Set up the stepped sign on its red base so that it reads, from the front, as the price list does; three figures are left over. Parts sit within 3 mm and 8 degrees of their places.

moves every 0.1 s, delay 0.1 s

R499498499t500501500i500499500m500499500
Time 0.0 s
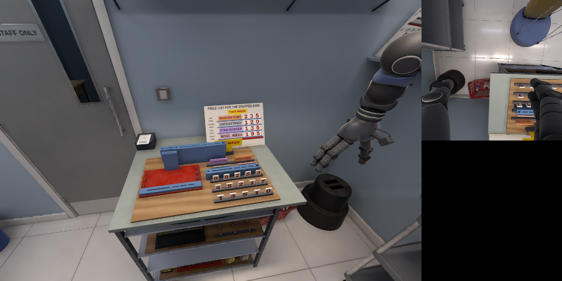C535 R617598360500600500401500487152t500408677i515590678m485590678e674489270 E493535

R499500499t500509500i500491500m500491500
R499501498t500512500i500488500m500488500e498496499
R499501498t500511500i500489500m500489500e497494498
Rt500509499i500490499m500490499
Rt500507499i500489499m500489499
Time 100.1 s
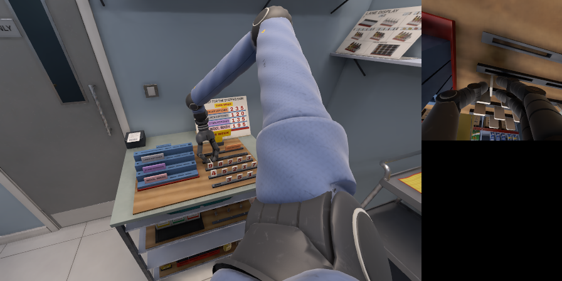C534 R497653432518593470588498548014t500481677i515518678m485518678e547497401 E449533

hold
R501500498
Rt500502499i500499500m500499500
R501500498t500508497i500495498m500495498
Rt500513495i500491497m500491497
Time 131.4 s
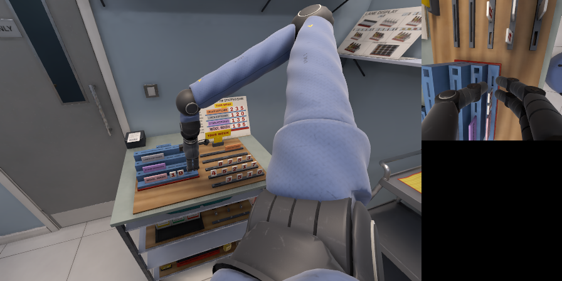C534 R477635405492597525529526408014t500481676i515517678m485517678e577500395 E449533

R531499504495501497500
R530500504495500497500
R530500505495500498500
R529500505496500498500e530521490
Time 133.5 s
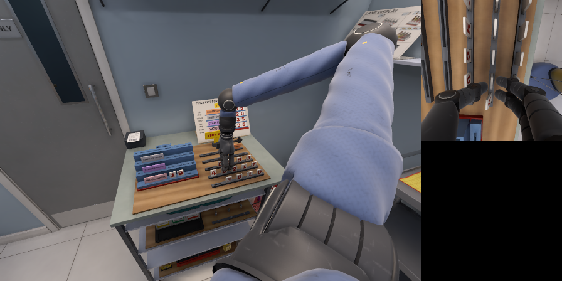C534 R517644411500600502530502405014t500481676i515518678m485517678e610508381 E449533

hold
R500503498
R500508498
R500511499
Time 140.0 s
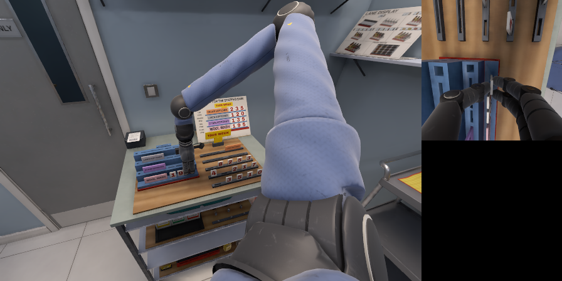C534 R470645405496599514527515405000t500488676i515510678m485511678e561495398 E449533

R500500499501500501500
hold
hold
R500498498t500507497i500495498m500494498
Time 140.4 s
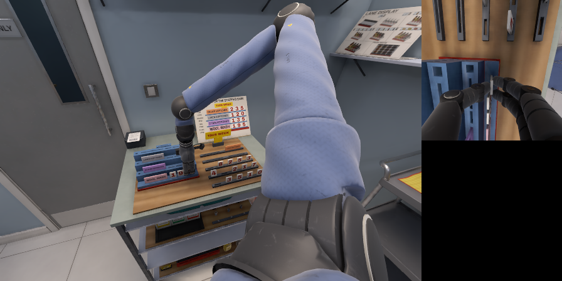C534 R470645405495599515527515405000t500488676i515510678m485511678e561496398 E449533

R500498497t500502499i500498499m500498499
Rt500499500i500501500m500501500
Rt500498500i500502500m500502500
Rt500497500i500503500m500503500
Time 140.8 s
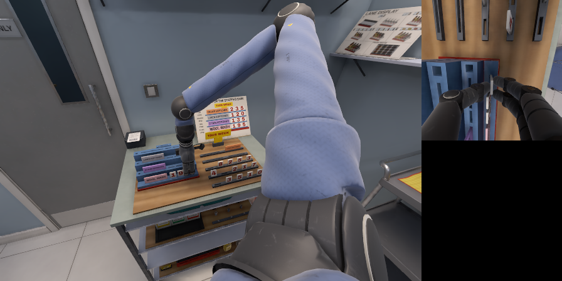C534 R470645405495599515527516405003t500487676i515511678m485512678e561496398 E449533

Rt500497500i500503500m500503500
Ri500503500
Ri500503500m500502500
Rt500499500
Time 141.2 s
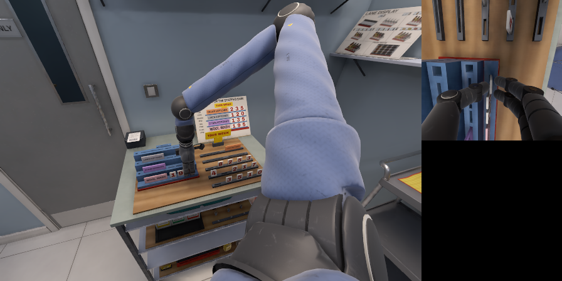C534 R470645405495599515527516405009t500484676i515515678m485515678e561496398 E449533

R500498499501500500500
R500495498505498501500t500499500
R500492497510497502500
R500491499511498503500
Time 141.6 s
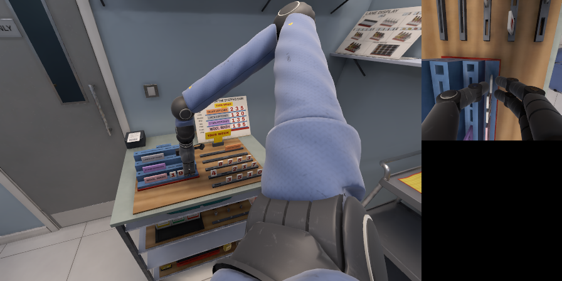C534 R470644405494598520529520406011t500483676i515516678m485516678e561495398 E449533

R500493500510500503500
R499497503507500502500
R499499504504500501500
R499499503502500500500
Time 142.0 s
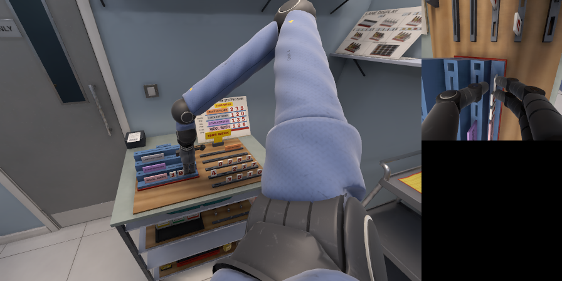C534 R469642406490594531529533410011t500482676i515516678m485516678e561494398 E449533

R500497500
R501492496
R504486494t500499500i500501500m500501500
R514482495499500500500
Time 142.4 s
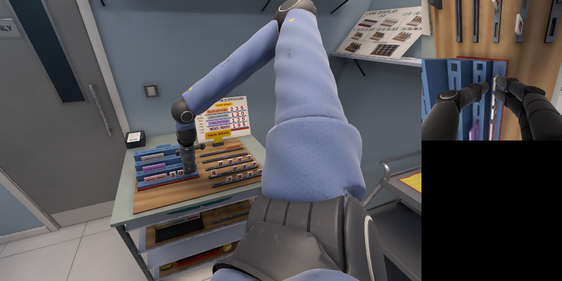C534 R469640406490594532528534410011t500482676i515516678m485516678e561493397 E449533

R525481497497500499500
R533488501496500499500i500501500m500501500
R536495505496500498500
R536499507496500498500
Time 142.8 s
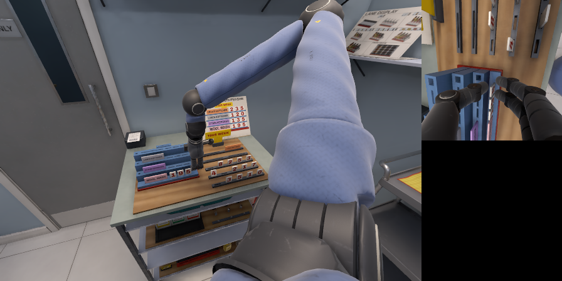C534 R481635407491595528529530409013t500482676i515517678m485517678e577495393 E449533

R534500507496501498500e542520489
R533500506496501498500e529500484
R532499505496500498500e516478479
R537498506496500497500e507461474
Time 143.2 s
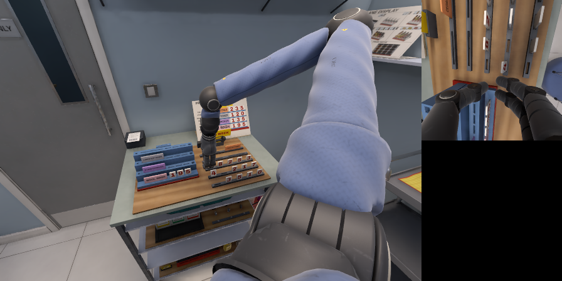C534 R495635409493597522529523407014t500482676i515518678m485518678e595500387 E449533

R546498509495500497500e510462470
R553498511494501498500e521476470
R557499512494501498500e527488473
R558500512494500498500e523491476
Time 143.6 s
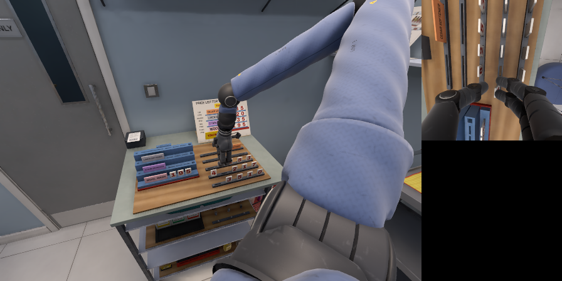C534 R516635414496599514529515406014t500482676i515518678m485518678e601485375 E449533

R558500512493500498500e516490479
R554501511493500497500e511492485
R544507508495500497500
R532512506497500498500
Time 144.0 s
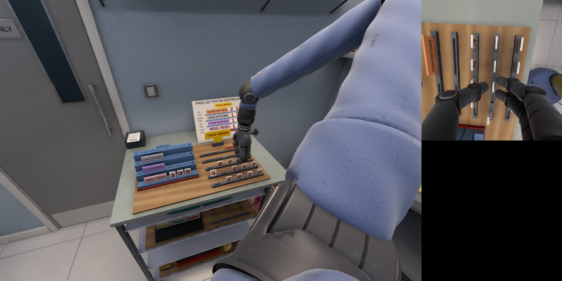C534 R540637419498600504530504405014t500482676i515518678m485518678e608481365 E449533

R517515502
R506513500
R501507499500500499500
R499501498
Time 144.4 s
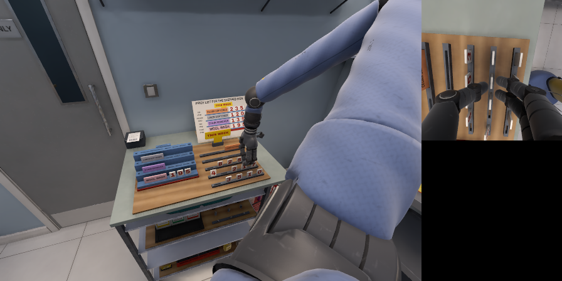C534 R546643420499600502530502405014t500482676i515518678m485518678e610483365 E449533

R499499498
hold
hold
R499505498
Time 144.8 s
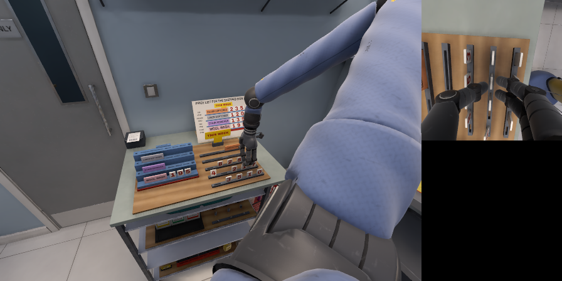C534 R546643420500600502530502405014t500482676i515518678m485518678e610484366 E449533

R498511498
R499512499
R500509499t500499500
R500506498t500502499i500498499m500497499
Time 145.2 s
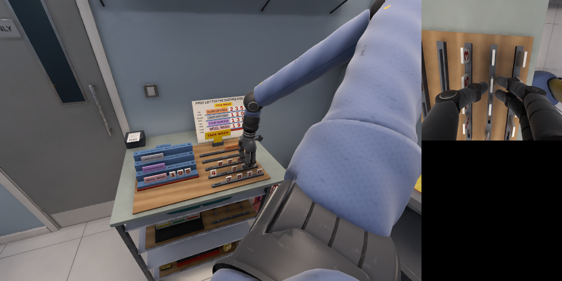C534 R546648420500600502530502405014t500481676i515518678m485518678e610487368 E449533

R499503498t500502500i500498500m500498500
Rt500503499i500497499m500497499
Rt500507498i500495498m500495498
Rt500501501i500498501m500498501
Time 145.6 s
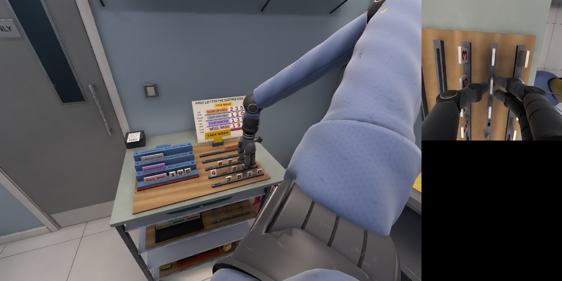C534 R546650420500600502530502405009t500484676i515515677m485515678e610488370 E449533

Rt500502501i500497501m500497501
Rt500501501m500498501
Rt500504501i500495500m500495500
Rt500501501i500495500m500495500
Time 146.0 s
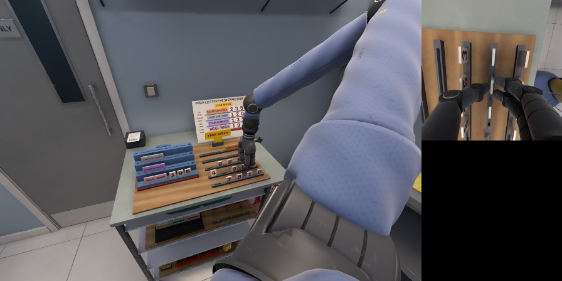C534 R546650420500600502530502405004t500486676i515513678m485512678e610488369 E449533

Rt500501499i500499499m500499499
Rt500505497i500496498m500496498
Rt500511495i500494497m500494497
Rt500511495i500492497m500492497
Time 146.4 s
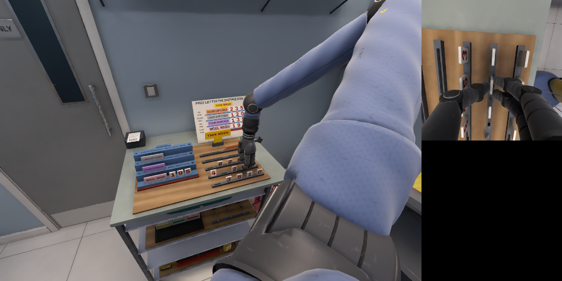C534 R546650420500600502530502405002t500487676i515511678m485511678e610488370 E449533

Rm500491497
Rt500510496i500492497
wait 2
R500492499
R500483499
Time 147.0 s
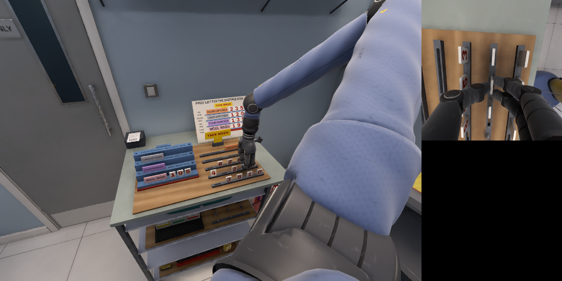C534 R546650420500600502530502405000t500488676i515511678m485510678e610488370 E449533

R500470498
R497460497
R487460496
R475469494501500500500e490488498
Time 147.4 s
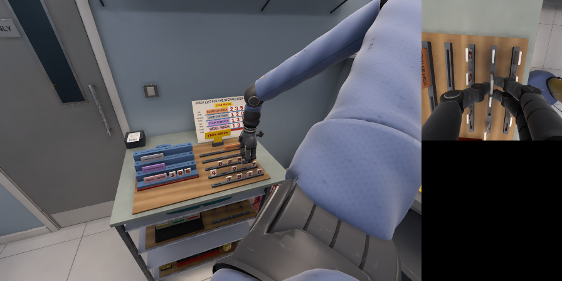C534 R545639420500600502530502405000t500488676i515511678m485510678e610481363 E449533

R460481492
R449489490501500500500
R443493490502500501500
R442494489502500501500e474509526
